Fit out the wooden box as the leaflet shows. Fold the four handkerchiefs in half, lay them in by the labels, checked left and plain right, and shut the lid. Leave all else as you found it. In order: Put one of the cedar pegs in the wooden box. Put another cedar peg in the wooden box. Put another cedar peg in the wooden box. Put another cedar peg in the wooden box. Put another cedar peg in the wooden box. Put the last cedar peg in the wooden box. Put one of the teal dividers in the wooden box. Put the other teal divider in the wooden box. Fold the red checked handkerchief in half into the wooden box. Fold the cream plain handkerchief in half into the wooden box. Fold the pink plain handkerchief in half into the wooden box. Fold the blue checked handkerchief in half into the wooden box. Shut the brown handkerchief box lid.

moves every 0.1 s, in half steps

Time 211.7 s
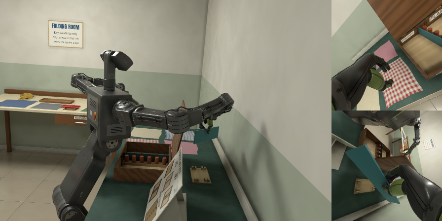C513 R559610615522592534416500554000t516541624i525555625m506555626r490543556l478542551e516580543 L448633763500600500400500503030t515475625i523431626m506430626r490459566l479461560e351575750

R474456452497534503500
R474458452497534503500
R474460452499534501500
R476462456499534501500
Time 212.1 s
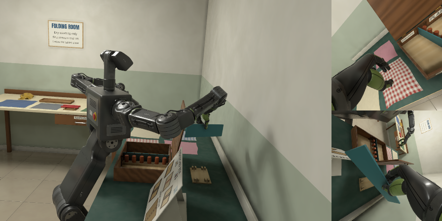C513 R554601604528592526433500574000t516541624i525555625m506555626r490543556l478542551e506583534 L448633763500600500400500503030t515475625i523431626m506430626r490459566l479461560e351575750

R481468465499528501500
R486476475500518503500
R493488487500508500500
R497496497500502500500t498540476m498477485
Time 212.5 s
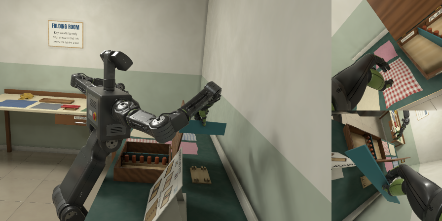C513 R551596598531593521444500583000t516541624i525555625m506555626r490543556l478542551e502585531 L448633763500600500400500503030t515475625i523431626m506430626r490459566l479461560e351575750

hold
hold
hold
hold
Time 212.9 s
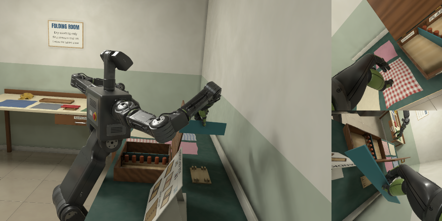C513 R551596598531593521444500583000t516541624i525555625m506555626r490543556l478542551e502585530 L448633763500600500400500503030t515475625i523431626m506430626r490459566l479461560e351575750

B497499500
B487498500
B474496501
B461493501
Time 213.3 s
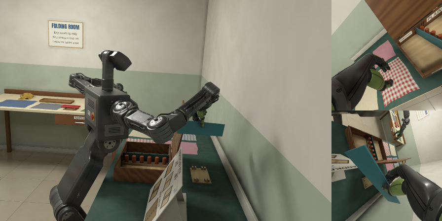C513 R547597595530593520444500583000t516541624i525555625m506555626r490543556l478542551e497585527 L443634759500600499400500503030t515475625i523431626m506430626r490459566l479461560e347575747

B451491501
B446490501
B445490502
B447490502
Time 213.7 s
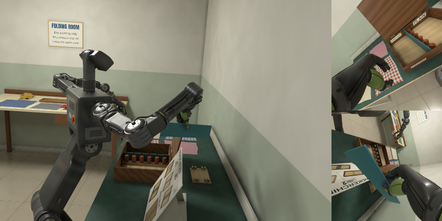C513 R527596578531593521444500583000t516541624i525555625m506555626r490543556l478542551e480585513 L423633742501600500400501503030t515475625i523431626m506430626r490459566l479461560e329575732

B454492501
B464494501
B476496501
B489498501
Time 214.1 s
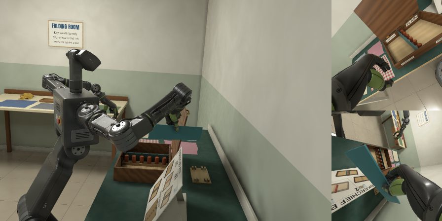C513 R516596570531593522444500583000t516541624i525555625m506555626r490543556l478542551e468585503 L411633733501600500400501502030t515475625i523431626m506430626r490459566l479461560e316575721

hold
hold
hold
hold
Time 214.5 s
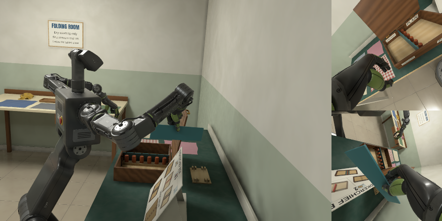C513 R518597572530593521444500583000t516541624i525555625m506555626r490543556l478542551e468585503 L413633735500600500400500502030t515475625i523431626m506430626r490459566l479461560e316575721

Rt497540476m498477484
hold
hold
hold
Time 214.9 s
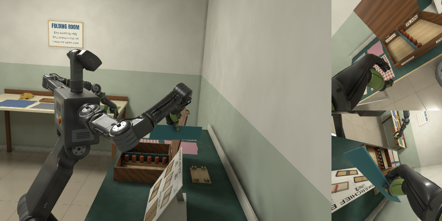C513 R517596570531593521444500583000t515541624i525555625m506555625r490543556l478542551e468585502 L412633734500600500400500502030t515475625i523431626m506430626r490459566l479461560e316575721

hold
R479502510500498500500
R456506518503494500500
R436510527503492500500
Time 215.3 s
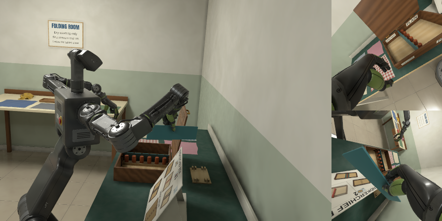C513 R511598574530593523441499581000t515541624i525555625m506555625r490543556l478542551e466586501 L412633734500600500400500502030t515475625i523431626m506430626r490459566l479461560e316575721

R426512534503490500500
R425516541503490500500
R432520548503490500500
R445524555503492500500
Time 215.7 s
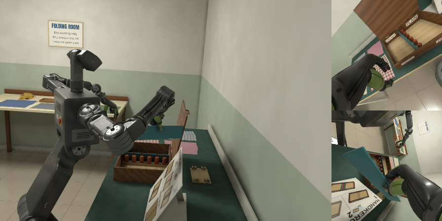C513 R496602583529592526436498577000t515541624i525555625m506555625r490543556l478542551e463588499 L412633734500600500400500502030t515475625i523431626m506430626r490459566l479461560e316575721

R456528564
R465534569501496501500
R470536575
R475536576
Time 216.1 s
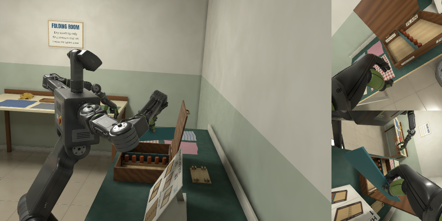C513 R488609599528592527434497575000t515541624i525555625m506555625r490543556l478542551e467586502 L412633734500600500400500502030t515475625i523431626m506430626r490459566l479461560e316575721

R473536575500498500500
R473538575
R475538576501500499500e550478547
R476538575503506500500t499540477i494481490m497476484e547476547
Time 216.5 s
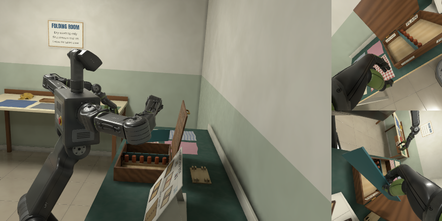C513 R483618615528592527434498575000t515541624i525555625m506556625r490543556l478542551e478582511 L412633734500600500400500502030t515475625i523431626m506430626r490459566l479461560e316575721

R479538575503512497500
R479544575503518497500
R482546575503522497500
R482544575503524497500t501540476i497482491m496477485
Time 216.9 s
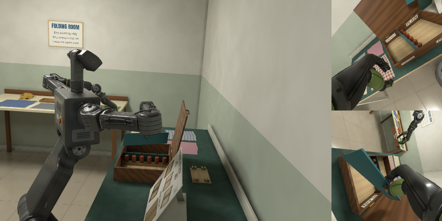C513 R479628631533591524445498583000t513540625i522554624m507555625r490543556l478542551e489578525 L412633734500600500400500502030t515475625i523431626m506430626r490459566l479461560e316575721

R482544575503524497500
R482546575503526497500
R483546574504528496500
R486546574503528494500
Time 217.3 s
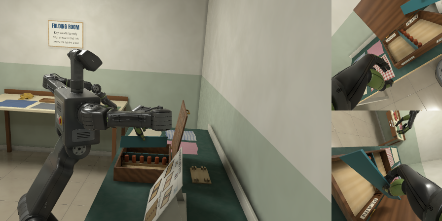C513 R474638647538591518461498592000t513540624i524554624m508555625r490543556l478542551e499580547 L412633734500600500400500502030t515475625i523431626m506430626r490459566l479461560e316575721

R489546574504528493500
R493548575504530490500
R496550575504532490500
R499550572503532489500e490552617
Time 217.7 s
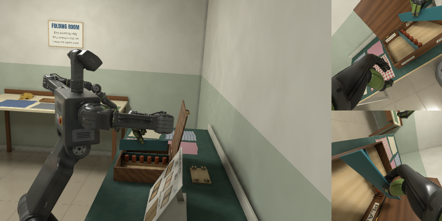C513 R473649663546588510481498598000t513540624i524554624m508555625r490543556l478542551e503592572 L412633734500600500400500502030t515475625i523431626m506430626r490459566l479461560e316575721

R501550569503532489500e480548610
R501540555503526489500t502540476m496476484e479540586
R501526538503518492500e482530558
R503512517501510496500e489516531
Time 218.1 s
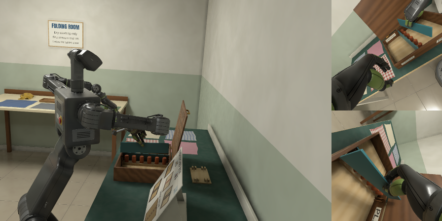C513 R472657674553585503497498600000t514540624i524554624m507555625r490543556l478542551e499600590 L412633735500600500400500502030t515475625i523431626m506430626r490459566l479461560e316575721

Re496506510
hold
R501498499501500499500
Rt503540477i496483492
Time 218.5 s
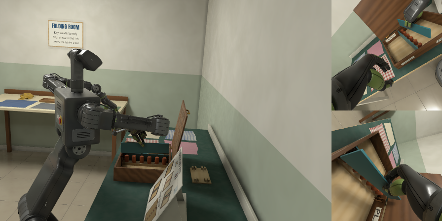C513 R473658674553585503498497600000t514540624i524554624m507555625r490543556l478542551e498601591 L412633734500600500400500502030t515475625i523431626m506430626r490459566l479461560e316575721

R499498499
hold
R500500497500502500500
R501504496501506499500
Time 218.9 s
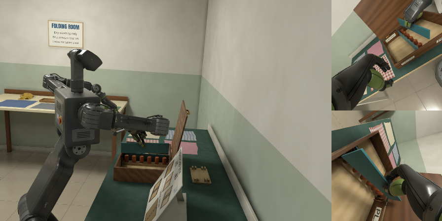C513 R473658674553585503499497600000t514540624i522554624m507555625r490543556l478542551e498601592 L412633734500600500400500502030t515475625i523431626m506430626r490459566l479461560e316575721

R503508497503508500500
R503510497503510500500m497475483
R503508497503510500500
R501508499503510500500
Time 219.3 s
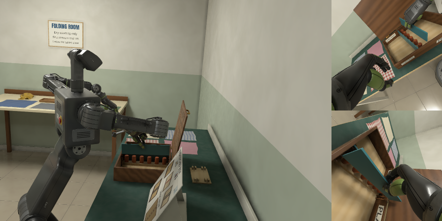C513 R474660674553585500506496600000t514540624i522555625m506555625r490543556l478542551e497604593 L412633734500600500400500502030t515475625i523431626m506430626r490459566l479461560e316575721

R501506499501508499500
R501504499501506499500
R500502497
hold
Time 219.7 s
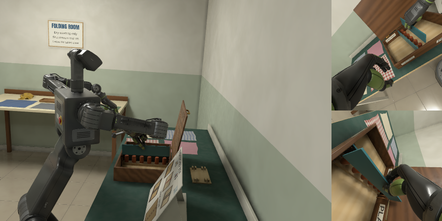C513 R474662674554584499510495599000t514540624i522555625m506555625r490543556l478542551e496606594 L412633734500600500400500502030t515475625i523431626m506430626r490459566l479461560e316575721

hold
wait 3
R499498499499496501500
R497498497497494500500
R497498497497494500500
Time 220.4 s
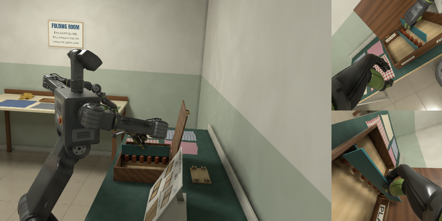C513 R474662674554584499507496600000t514540624i522555625m506555625r490543556l478542551e497605593 L412633734500600500400500502030t515475625i523431626m506430626r490459566l479461560e316575721

R497500497497494500500
R499502499499496501500
R499504499499498501500t504540477i498483492m497475482
R499504496
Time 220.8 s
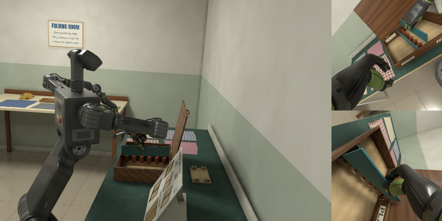C513 R474663674553585500504498600000t514540625i525554624m506555625r490543556l478542551e497605593 L412633734500600500400500502030t515475625i523431626m506430626r490459566l479461560e316575721

R499506496
hold
hold
Rt505542476i491485492
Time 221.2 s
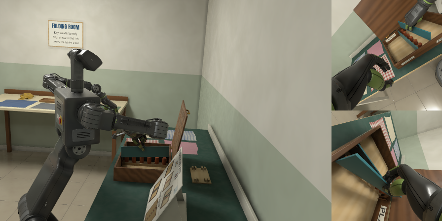C513 R473664674553585499504498600000t513540625i528552624m507555625r490543556l478542551e497606593 L412633734500600500400500502030t515475625i523431626m506430626r490459566l479461560e316575721

hold
hold
hold
Rt506542476
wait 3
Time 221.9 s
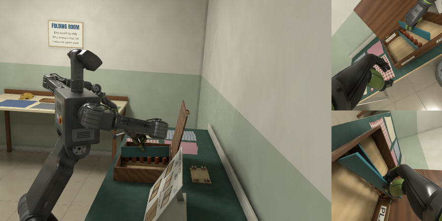C513 R473664674553585499504498600000t513540625i527552624m507555625r490543556l478542551e497606593 L412633734500600500400500502030t515475625i523431626m506430626r490459566l479461560e316575721

Rt507542475i493484491
hold
hold
Rt507542475i499485493
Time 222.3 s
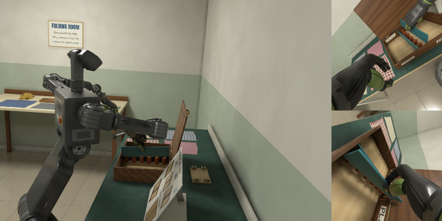C513 R473664674553585499504498600000t514540625i519554624m507554624r490543556l478542551e497606593 L412633734500600500400500502030t515475625i523431626m506430626r490459566l479461560e316575721

Ri501486494
hold
hold
Ri498484492
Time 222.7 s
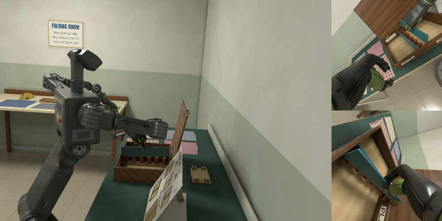C513 R473664674553585499504498600000t515540625i523554624m507554624r490543556l478542551e497606593 L412633734500600500400500502030t515475625i523431626m506430626r490459566l479461560e316575721

hold
hold
Rt505542475i492483492
hold
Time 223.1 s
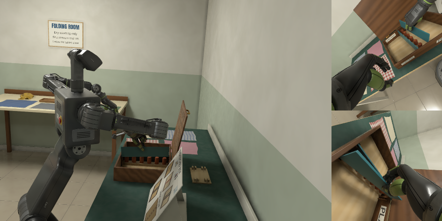C513 R473664674553585499504498600000t515539625i527553624m507554624r490543556l478542551e497606593 L412633734500600500400500502030t515475625i523431626m506430626r490459566l479461560e316575721

hold
hold
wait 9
Rt507543475m497477484
hold
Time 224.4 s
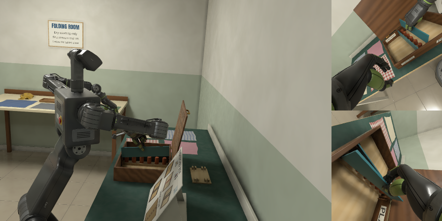C513 R473664674553585499504498600000t515539625i526553624m507554624r490543556l478542551e497606593 L412633734500600500400500502030t515475625i523431626m506430626r490459566l479461560e316575721

hold
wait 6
Rt507543474i494482490
hold
hold
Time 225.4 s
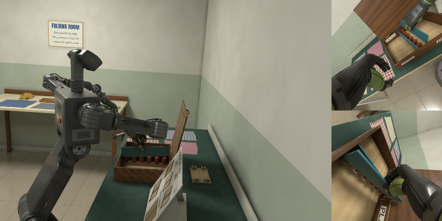C513 R473664674553585499504498600000t514540625i521554624m506554624r490543556l478542551e497606593 L412633734500600500400500502030t515475625i523431626m506430626r490459566l479461560e316575721

Ri498484493
R499502499499500499500
R499506499499502499500e497496511
R497506497497502500500i496482491
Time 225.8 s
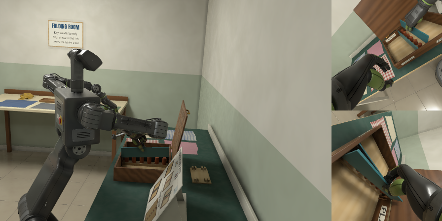C513 R473665674553585498505499600000t515540625i524554625m506554624r490543556l478542551e496606594 L412633734500600500400500502030t515475625i523431626m506430626r490459566l479461560e316575721

R499504499497502500500
R500504500496502501500i497483492
R501506499496504501500i502487494
R500504500494504503500
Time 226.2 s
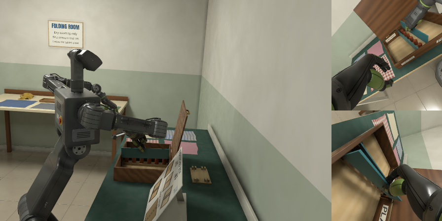C513 R473666674552585494507503600000t515540625i520554624m506554624r490543556l478542551e496606595 L412633734500600500400500502030t515475625i523431626m506430626r490459566l479461560e316575721

R500504500
Rt506543474i498484493
R499498499500500500500
hold
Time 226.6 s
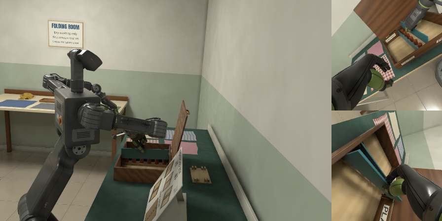C513 R473667674551585493507505600000t514540625i520554624m506554624r490543556l478542551e496606596 L412633734500600500400500502030t515475625i523431626m506430626r490459566l479461560e316575721

Ri500485493
R500500497
R500504497
R501508496
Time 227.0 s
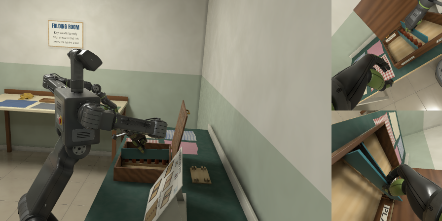C513 R473668674552585493507504600000t515540625i521554624m506554624r490543556l478542551e495606596 L412633734500600500400500502030t515475625i523431626m506430626r490459566l479461560e316575721

R501508496
R500508497
R499510499
R499510499
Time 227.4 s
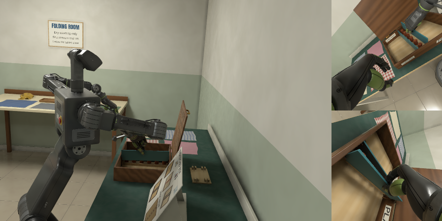C513 R474670674551585493507505600000t515540625i521554624m506554624r490543556l478542551e495608596 L412633734500600500400500502030t515475625i523431626m506430626r490459566l479461560e316575721

R500508497
R500508497
R500508497
R499508499
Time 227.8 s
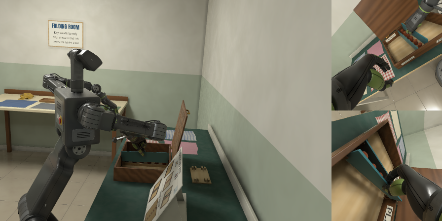C513 R474672674551585493507504600000t515540625i521554624m506554624r490543556l478542551e495609595 L412633734500600500400500502030t515475625i523431626m506430626r490459566l479461560e316575721

R499508499
R499510499t505543474
R500510497
R500508497
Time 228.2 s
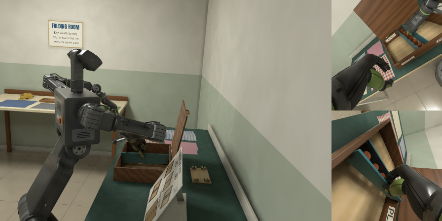C513 R474675674551585493507504600000t514540625i521554624m506554624r490543556l478542551e494611595 L412633734500600500400500502030t515475625i523431626m506430626r490459566l479461560e316575721

R500508497
R500508497
R499508499
R499508499
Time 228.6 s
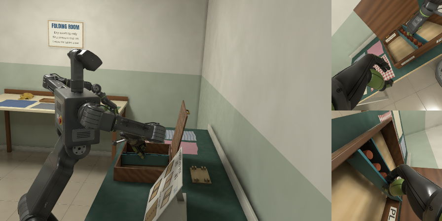C513 R474677674551585493507505600000t514540625i521554624m506554624r490543556l478542551e494612595 L412633734500600500400500502030t515475625i523431626m506430626r490459566l479461560e316575721

R499510499
R500510497
R500508497
R500498497i499486494
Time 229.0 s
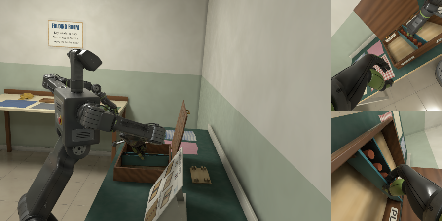C513 R474678674552585493507504600000t514540625i521554624m506554624r490543556l478542551e494613595 L412633734500600500400500502030t515475625i523431626m506430626r490459566l479461560e316575721

hold
hold
hold
hold
hold
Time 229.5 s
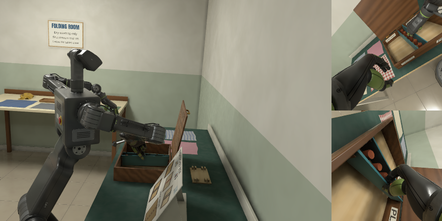C513 R474678674551585493507504600000t514540625i521554625m506554624r490543556l478542551e494613595 L412633734500600500400500502030t515475625i523431626m506430626r490459566l479461560e316575721

R499498499t501524490i500493497m499487493
R499496499t500499500i500499500m500499500
Rt500498500i500502500m499502500
R499496496t500497499i500504500m499504500
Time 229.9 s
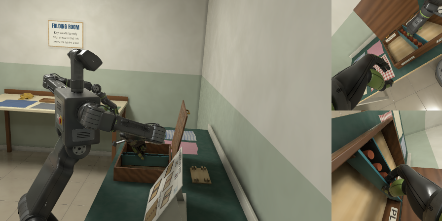C513 R474678674551585493507504600004t515536625i521555625m506556625r490543556l478542551e494613595 L412633734500600500400500502030t515475625i523431626m506430626r490459566l479461560e316575721

R499494493t500492499i500509500m500508500r500499502l500499501
R500494492t500492499i501511501m500508501r500497503l501498505
R500492494t500495500i502509501m500503501r500498506l500499503
R501486496t501500500i502506500r500499504l501498505
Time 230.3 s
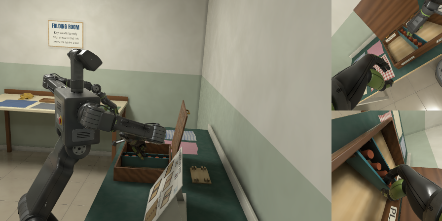C513 R473677673551585493507504600020t515529624i523566625m507563625r490540560l478541554e494613595 L412633734500600500400500502030t515475625i523431626m506430626r490459566l479461560e316575721

R500474497t500502500i502503500m500499500l500500503
R500464497i501498500r500500502l500500503
R499458496i500495500r500500502l500500502
R499456496i500495500r500500502
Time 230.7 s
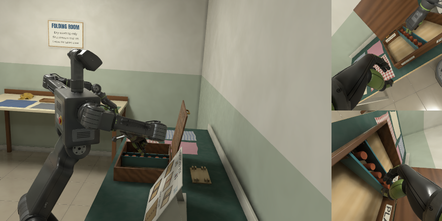C513 R474669673552585493507504600017t515531624i524564625m507562625r490541563l478540558e495609594 L412633734500600500400500502030t515475625i523431626m506430626r490459566l479461560e316575721

R499470496r500500502
Rr500500502l501500501
Rr500500502
Rl500499501
R499494496t500494500i500506500m500506500
